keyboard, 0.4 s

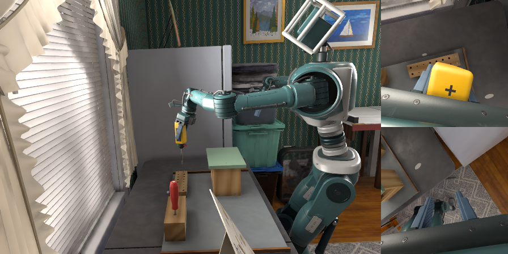R 389 332 1643, -34 93 -12, 36 25 90, 44. L -63 347 1286, -33 94 13, 44 3 90, 42. Base. Camera 1351, -1 23 97, 100 4 0

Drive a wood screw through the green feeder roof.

L> w1 x10 B -1 -1 -0.8
